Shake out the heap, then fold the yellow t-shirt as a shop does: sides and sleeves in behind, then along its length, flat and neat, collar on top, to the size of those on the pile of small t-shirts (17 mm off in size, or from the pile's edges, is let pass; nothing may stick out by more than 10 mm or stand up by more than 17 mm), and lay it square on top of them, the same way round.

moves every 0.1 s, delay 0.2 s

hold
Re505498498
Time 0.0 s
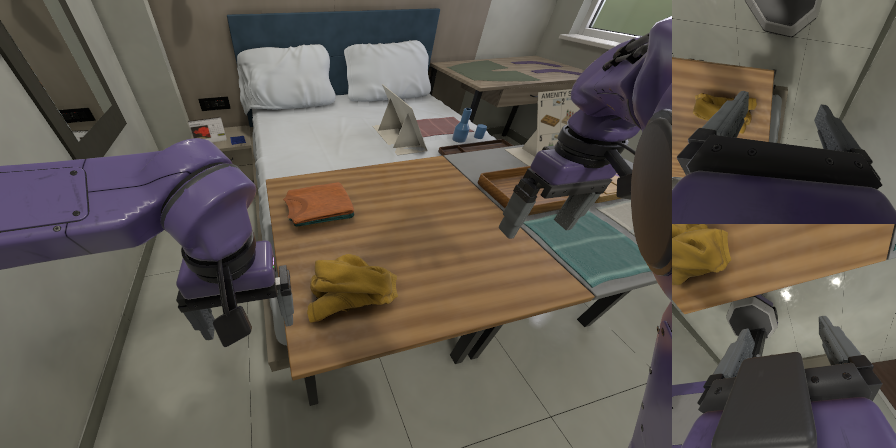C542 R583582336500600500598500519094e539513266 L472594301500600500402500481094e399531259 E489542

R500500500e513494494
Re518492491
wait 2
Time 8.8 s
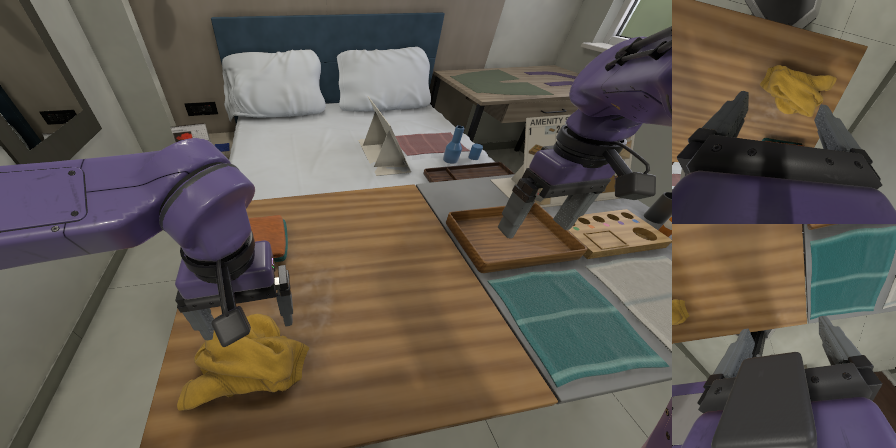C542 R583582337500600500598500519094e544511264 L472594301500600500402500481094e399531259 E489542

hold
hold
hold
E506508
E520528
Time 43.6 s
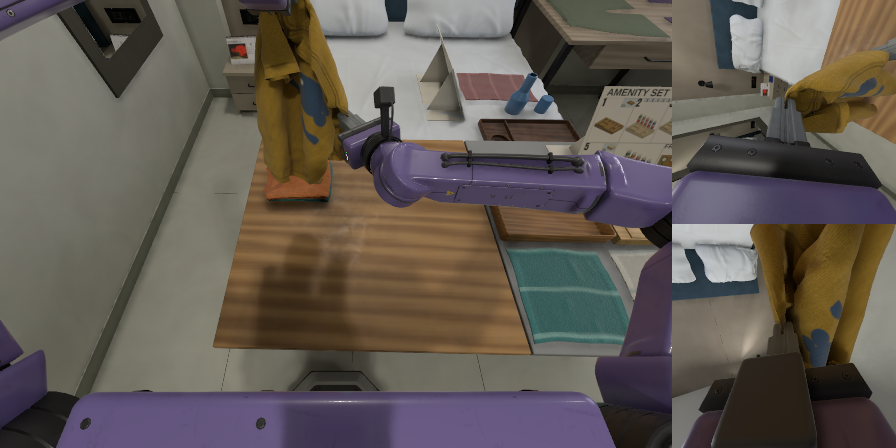C557 R505593370460522589411513457003e606568296 L484544373509558581496581442003e409532288 E500557

R516491492500494484500 L495508491499502498500
R516491492500494484500 L494509491
R516491492500494484500 L494509491499502498500
R516490492501494484500 L494509492
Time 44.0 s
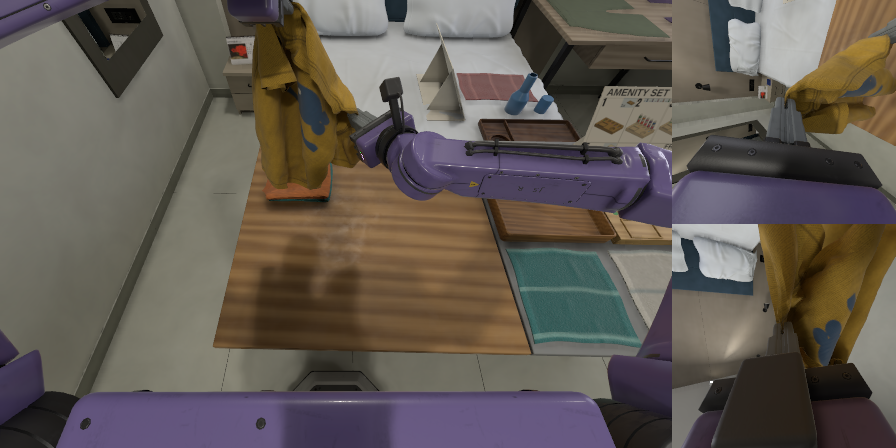C557 R511590368459529586417528451003e610562291 L482546370512559580496581441003e405533287 E500557

R516489492501494484500 L495510492498502498500
R516489492500494484500 L495511491
R516488492500494484500 L495511491498502498500
R516488493500494484500 L496512491499502498500
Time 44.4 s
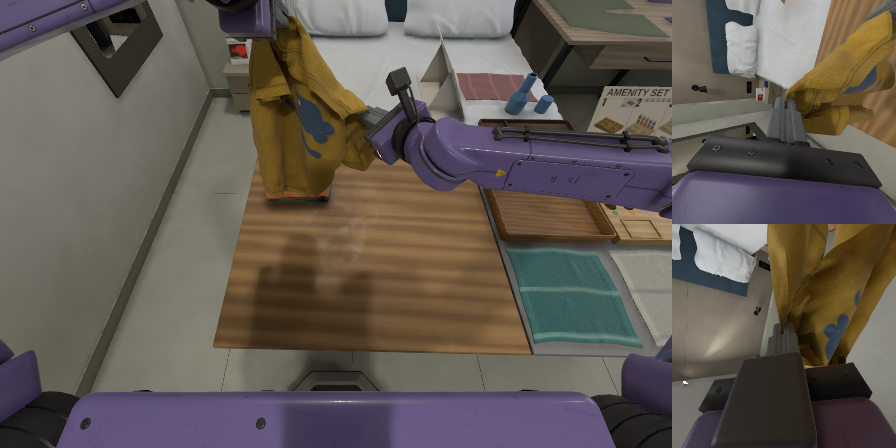C557 R516587365459535584427542446003e614556286 L480549368514559579497580440003e401536285 E500557

R515487492501494484500 L496512492499502498500
R514487492500494484500 L496513491499502498500
R514486492500494484500 L496513491499502498500
R514486493500494484500 L497513491499502498500
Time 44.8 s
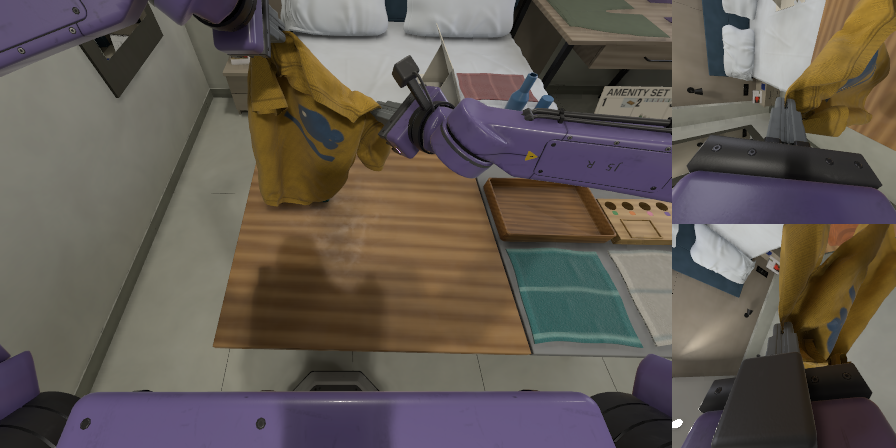C557 R521583363460542582439555442003e617551281 L479553365517560578497579439003e397538284 E500557

R513486493501494484500 L498513491
R512486492501494484500 L499514491498501498500
R511486492500494484500 L500514492498502498500
R511486492500494484500 L500514492
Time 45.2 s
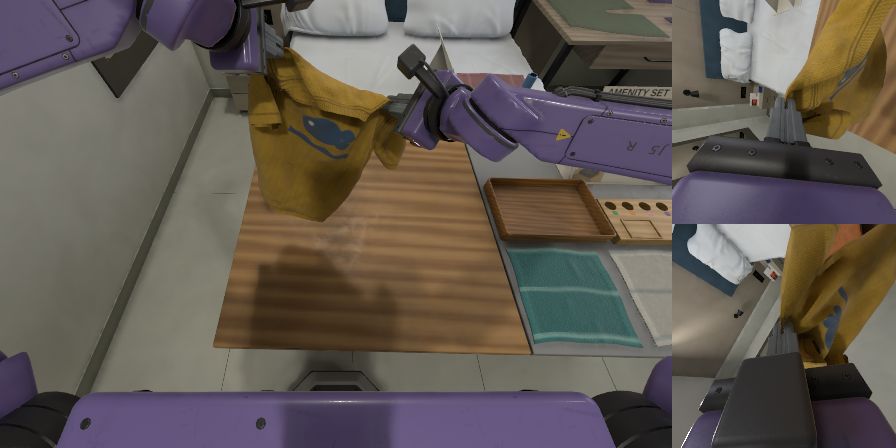C557 R525579360463549579454564439003e618546276 L478557362520560577498579439003e394541283 E500557

R511487493500494484500 L500513491499502498500
R510487493500494484500 L501513491499502498500
R509487493501494484500e500491494 L502512491
R508488493501494484500 L502511492499502499500
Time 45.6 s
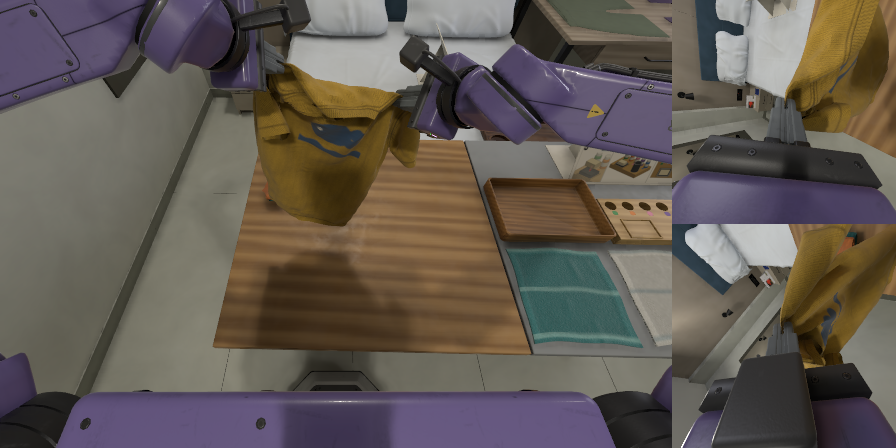C557 R529574358467554577470571437003e618542272 L478562359523561576498578437003e392543282 E500557

R507489493500495486500 L502510493499501499500
R507490494500495487500 L502510493499502498500
R505492495500496489500 L502508494
R504493496500496491500 L502506495
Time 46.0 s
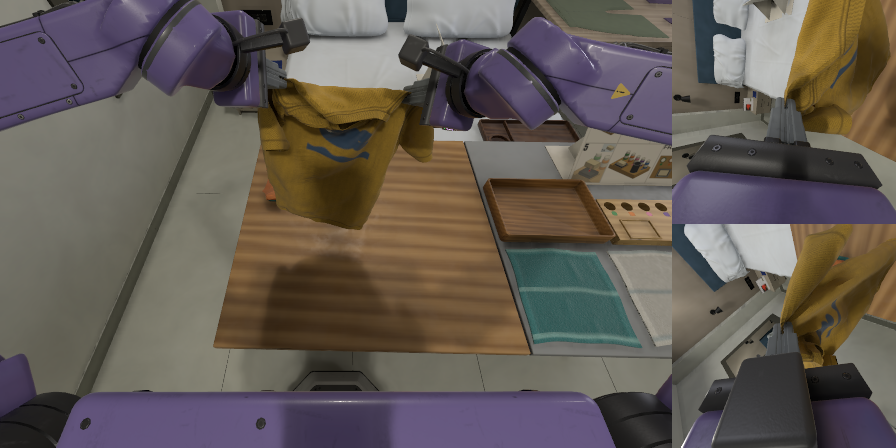C557 R531571356472559575486575436003e618540270 L479566357525562575498577437003e390545281 E500557

R503495496500497493500 L502505496499501499500
R503496497500498494500 L501504497
hold
hold
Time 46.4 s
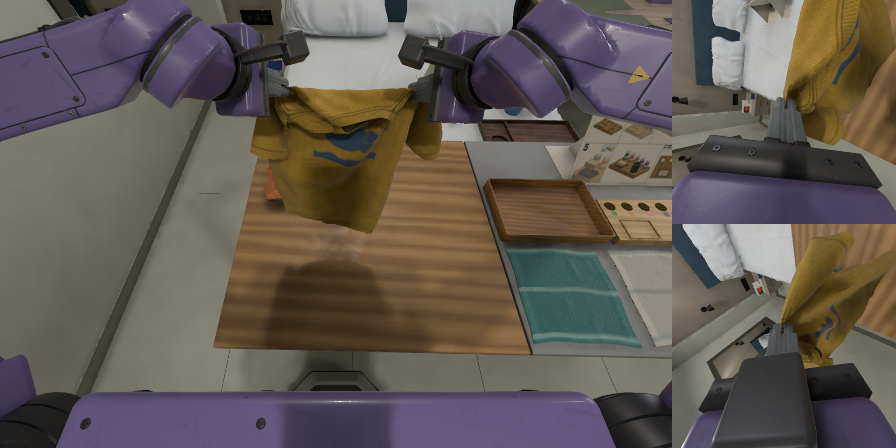C557 R533569354474562574496576435003e618537269 L480568355527562574499577436003e389546281 E500557

L500500499
hold
hold
hold
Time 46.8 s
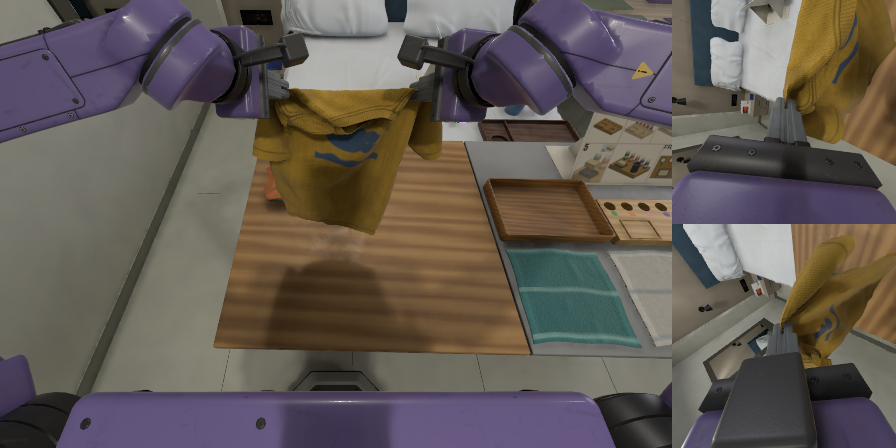C557 R533569354476563574499576435003e617537268 L480569355527562573499576436003e389547281 E500557

hold
hold
hold
hold
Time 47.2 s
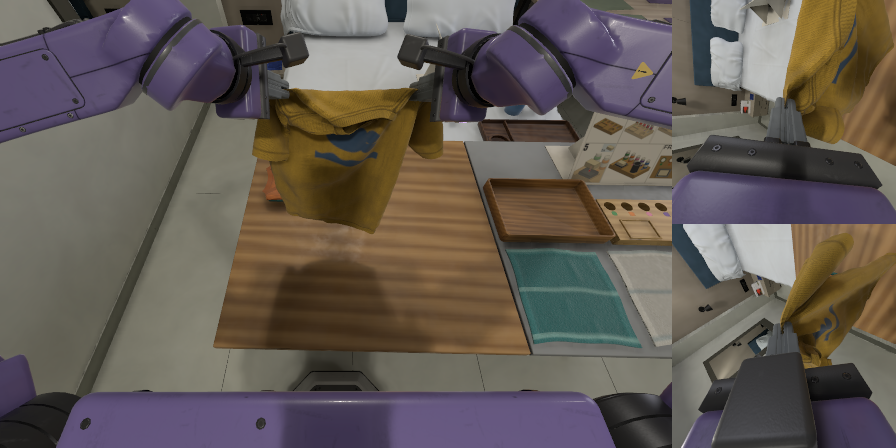C557 R533569354476562574499576435003e617537268 L480569355527562573499576436003e389547281 E500557

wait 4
R500498501 L500501500500499499500
R500497501 L500501501500499497500
R499495502500500499500 L501503502500498495500
R499494503500501499500 L501504503499497493500
R499492504 L502505504499497491500e497512503
R499491505499502498500 L502506505499496489500
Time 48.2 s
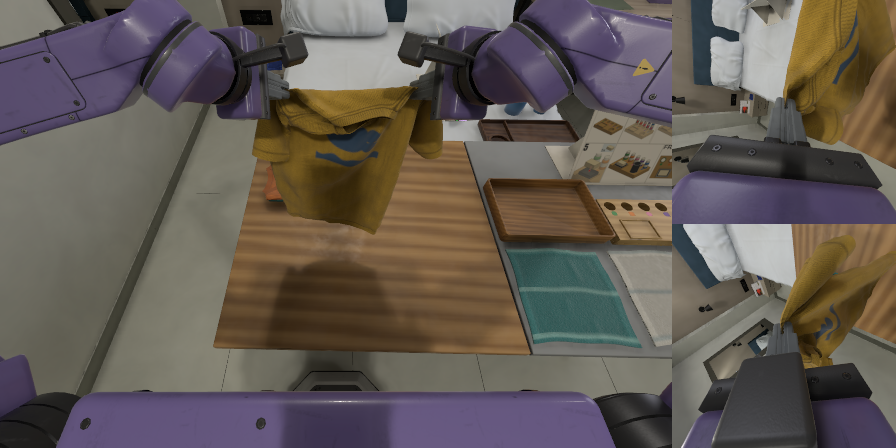C557 R533568355476563574499576435003e617536268 L480569355528562574501576436003e388547281 E500557

R499489506499502498500 L502508506499495487500
R498486508499502498500 L503510507499494486500
R497485508499502498500 L504511508499494484500
R496484508499502498500 L505511508499494484500
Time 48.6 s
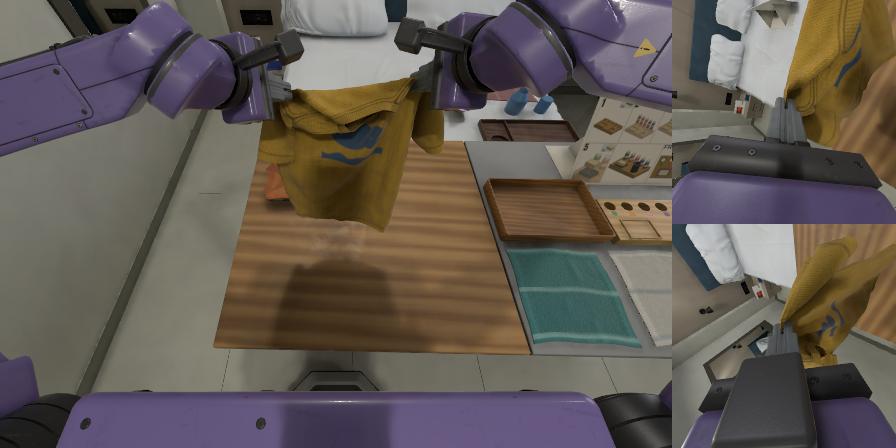C557 R533566356478564574499576435003e615534269 L480571357532559574512575435003e387551282 E500557

R496484508499503498500 L506512508498494483500
R495483508499503497500 L506512507498494483500
R494483508 L507512507498494483500
R494483508499502497500 L508512507499493484500
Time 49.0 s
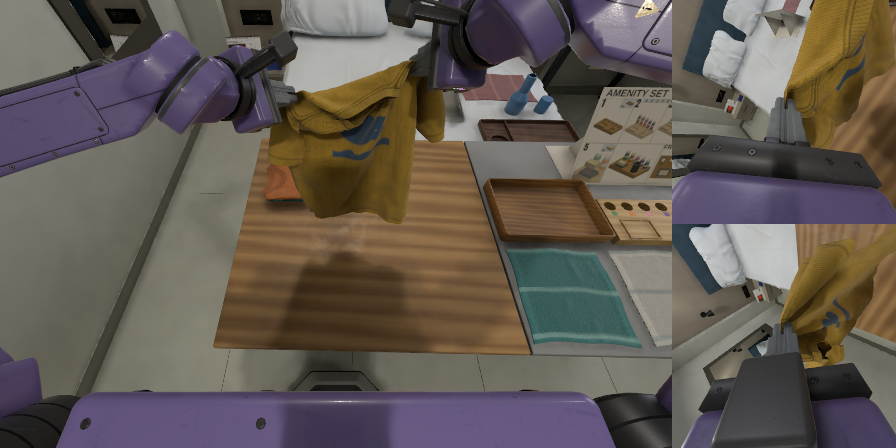C557 R532561359481565574499575434003e611531271 L482574359537554576530570435003e386555283 E500557

R493484508499502498500 L509513507499493484500
R492483508499502498500 L510513507498494484500
R492484508499503498500 L511512507498494483500
R491484508 L511511508498494483500
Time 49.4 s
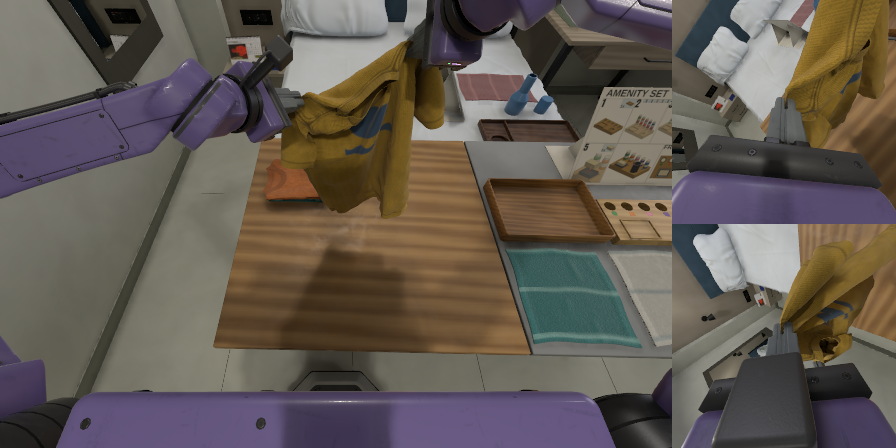C557 R530556361485566573499574433003e606527273 L484578362540549577546562437003e386560284 E500557

R490485508500502497500 L512510507499494483500
R489485508499502497500 L512510507499493483500
R489486508499503498500 L513510507499493483500
R489487508499503498500 L513509508498493483500
